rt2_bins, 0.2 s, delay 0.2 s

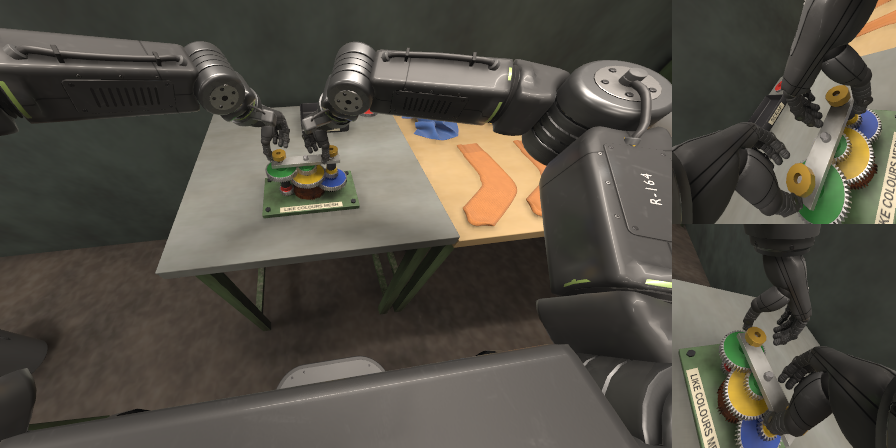R 561 -28 138, 0 0 -100, 88 47 0, 37, tips 12 14 104, 18 64 105, 3 64 105, -11 65 102, -23 67 92. L 588 61 139, 0 0 -100, -88 47 0, 41, tips 8 -10 104, 18 -64 105, 3 -64 105, -11 -65 102, -23 -66 92. Base. Camera 127 -9 453, 59 -8 -80, -14 -99 0

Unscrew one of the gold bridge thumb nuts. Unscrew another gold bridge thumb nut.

0 130 110 128 128 128 128 135 128 128 128 128 128 128 128 128 128 128 128 128 128 128 128 109 129 128 128 128 128 141 130 127 128 128 128 128 128 128 128 128 128 128 128 128 128 128 128 128
